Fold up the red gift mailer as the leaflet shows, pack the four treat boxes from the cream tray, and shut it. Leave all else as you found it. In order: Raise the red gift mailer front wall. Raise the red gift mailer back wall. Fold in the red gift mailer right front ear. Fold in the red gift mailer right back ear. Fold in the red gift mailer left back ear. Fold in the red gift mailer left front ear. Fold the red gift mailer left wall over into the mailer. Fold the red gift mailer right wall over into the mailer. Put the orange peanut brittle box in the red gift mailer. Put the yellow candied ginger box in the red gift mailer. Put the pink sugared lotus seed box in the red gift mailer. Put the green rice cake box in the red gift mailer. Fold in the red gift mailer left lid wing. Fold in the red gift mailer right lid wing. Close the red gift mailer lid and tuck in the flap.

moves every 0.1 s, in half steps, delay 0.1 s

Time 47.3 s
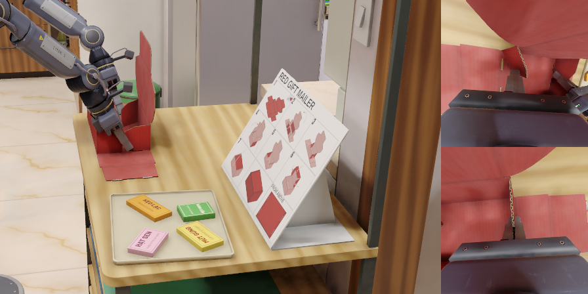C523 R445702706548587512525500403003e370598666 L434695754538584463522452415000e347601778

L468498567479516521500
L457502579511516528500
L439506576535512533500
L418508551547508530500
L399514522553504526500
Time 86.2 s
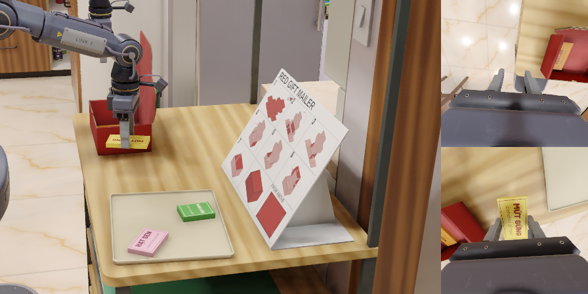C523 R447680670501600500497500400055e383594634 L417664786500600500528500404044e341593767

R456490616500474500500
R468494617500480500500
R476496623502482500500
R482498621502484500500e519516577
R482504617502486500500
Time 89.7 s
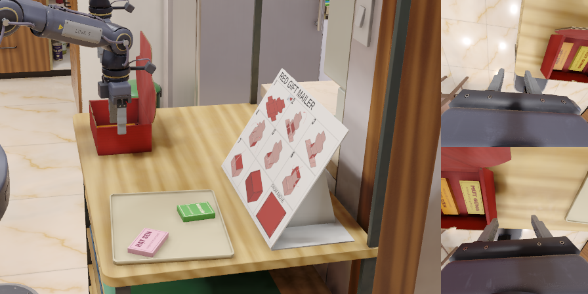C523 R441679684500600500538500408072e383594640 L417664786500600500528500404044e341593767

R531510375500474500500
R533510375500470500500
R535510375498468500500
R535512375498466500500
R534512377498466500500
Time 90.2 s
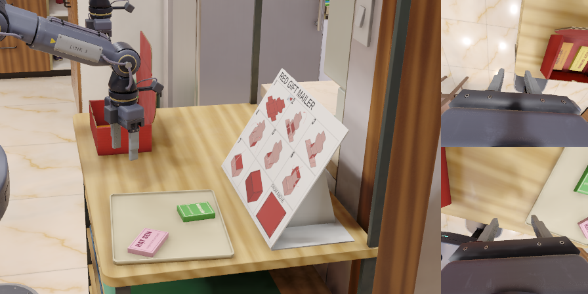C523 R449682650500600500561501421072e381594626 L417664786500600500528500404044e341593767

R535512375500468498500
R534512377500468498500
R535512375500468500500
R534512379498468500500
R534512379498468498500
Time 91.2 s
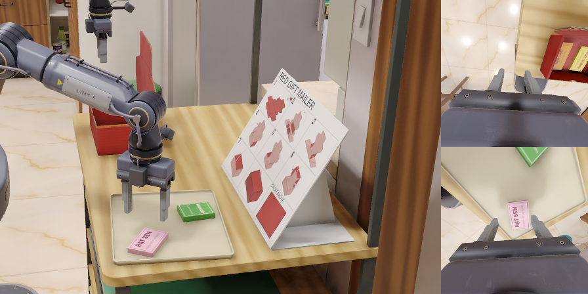C523 R467689588499600500594501466072e395607610 L417664786500600500528500404044e341593767

R503498484
R500498496500498500500
hold
hold
hold
hold
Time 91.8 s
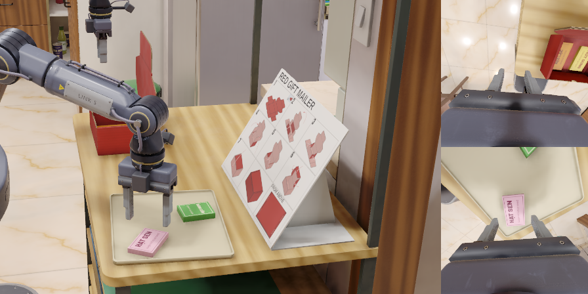C523 R468689585500600500595501469072e397609609 L417664786500600500528500404044e341593767

R498498502
R498496504
hold
R498498502
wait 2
R498532498
R498562498
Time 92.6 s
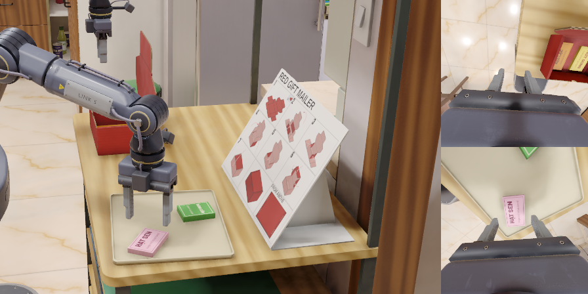C523 R468689586500600500595500469072e397609609 L417664786500600500528500404044e341593767

R496566498
R498546500500500498460
R498526500500500498460
R498510500500500500460
hold
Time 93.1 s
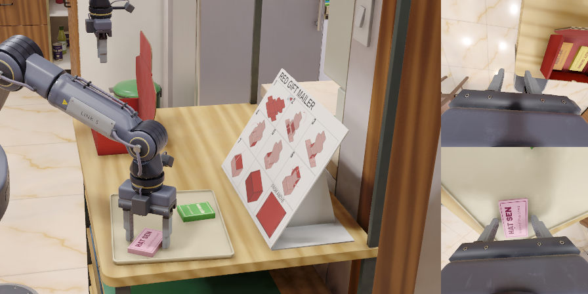C523 R468703585500600500595500469072e400613607 L417664786500600500528500404044e341593767

hold
R498498502500500500460
R498498502500500500490
R498498500500500500490
R498498500500500500490
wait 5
R493470518500506498500
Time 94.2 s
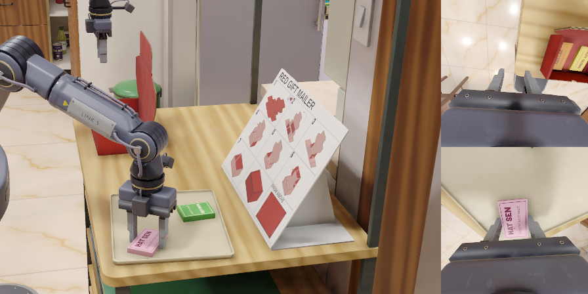C523 R468703585499600500595501469055e400613607 L417664786500600500528500404044e341593767

R486444542498512500500
R477436575498522500500
R470450601500530500500
R466456613502534500500
R464462615502532502500
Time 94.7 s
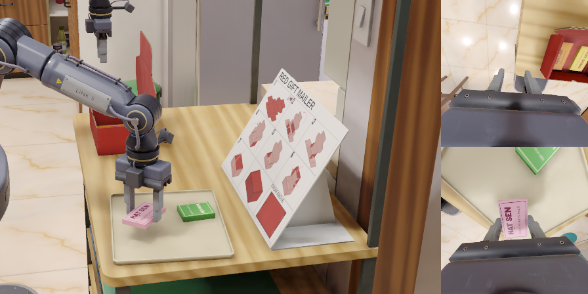C523 R464692600500600500589499455055e392604613 L417664786500600500528500404044e341593767

R464470617500532502500
R464476619500530500500
R462480623500530500500
R462484621502530500500
R464486619502530500500
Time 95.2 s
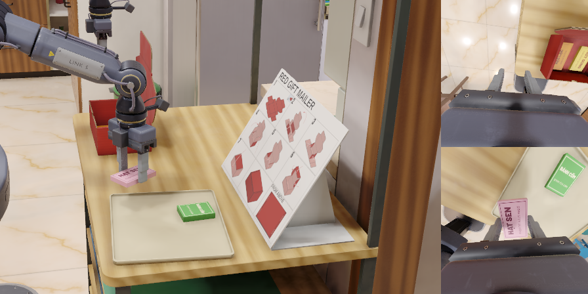C523 R455684631500600499572499431055e383596621 L417664786500600500528500404044e341593767

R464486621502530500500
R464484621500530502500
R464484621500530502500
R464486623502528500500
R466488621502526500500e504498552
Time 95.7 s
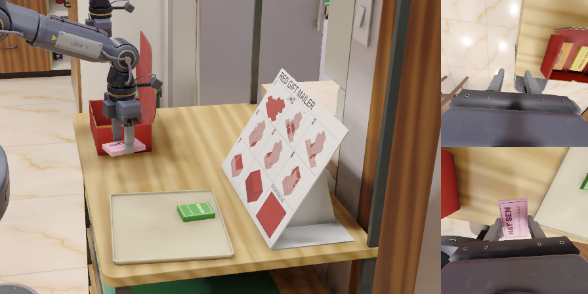C523 R446681663500600499551500414055e381594629 L417664786500600500528500404044e341593767

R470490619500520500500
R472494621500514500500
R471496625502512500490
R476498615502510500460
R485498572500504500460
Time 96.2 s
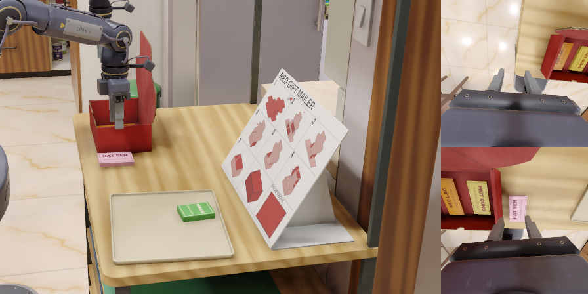C523 R438679696500600500535500406045e384594645 L417664786500600500528500404044e341593767

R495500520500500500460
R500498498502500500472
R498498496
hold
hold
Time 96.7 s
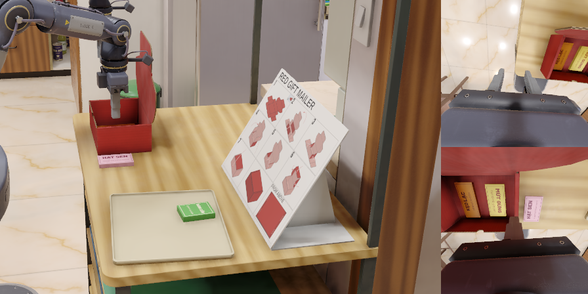C523 R437679705499600500533500406000e385596651 L417664786500600500528500404044e341593767

R501500460500508500540
R503502422500518500540
R503512412500520498540
R502526432500516498540
R499540462500508500540
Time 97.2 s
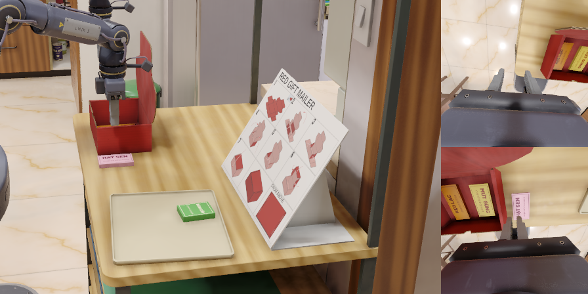C523 R437680693500600500524500403016e383594643 L417664786500600500528500404044e341593767

R498544488500502500537
R498536500
R498520500
hold
R498500498
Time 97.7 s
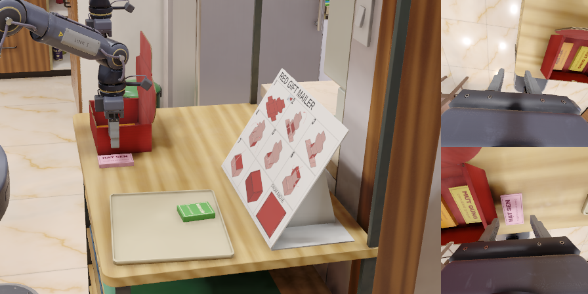C523 R437689688500600500521500402068e384594643 L417664786500600500528500404044e341593767

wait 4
R500500498
hold
hold
hold
R498534500
R498566500
R498570498
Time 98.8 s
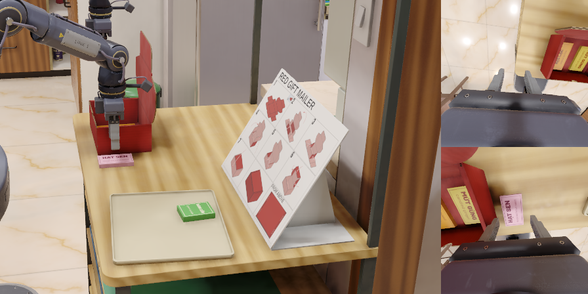C523 R437692688500600500521500402068e385595644 L417664786500600500528500404044e341593767

R498550500500500500460
R498528500500500500460
R498512502500500500460
hold
R498498500500500500460
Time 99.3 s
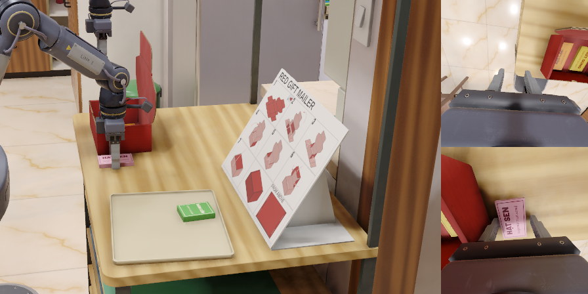C523 R437704688500600500520500402065e390598648 L417664786500600500528500404044e341593767

R498498498500500500490
R498498498500500500490
R498498500500500500490
R500498500
hold
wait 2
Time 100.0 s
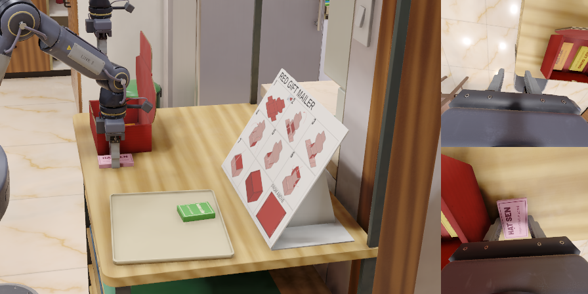C523 R437704689500600500520500402055e390598648 L417664786500600500528500404044e341593767

R500458498
R502414498502498498500
R504384498502494498500
R504380508500492500500
R496416552
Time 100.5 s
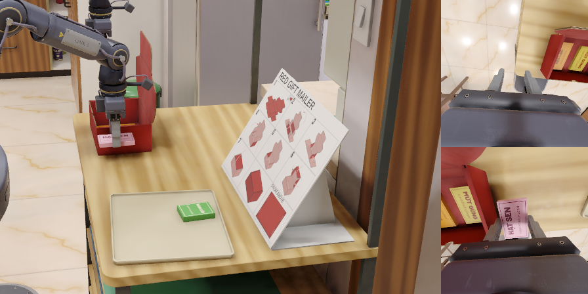C523 R438686688501600501523501403055e384594643 L417664786500600500528500404044e341593767

R484460598
R478490623
R475498629
R475502633
R475504627
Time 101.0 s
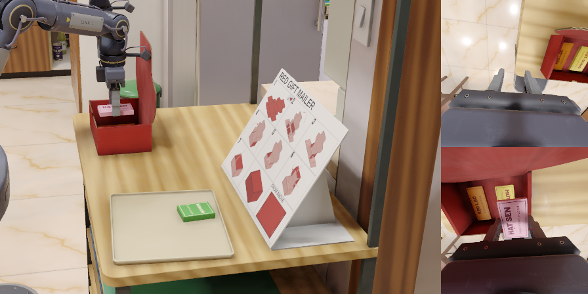C523 R434678716500600500524500403055e386597656 L417664786500600500528500404044e341593767

R480518615
R486538598
R498568558
R505588520
R506584500
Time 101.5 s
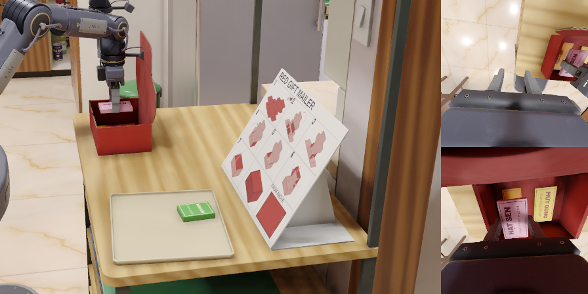C523 R431689741500600500524500403055e389607677 L417664786500600500528500404044e341593767

R504562496500500500510
R502532496
R500514496
hold
hold
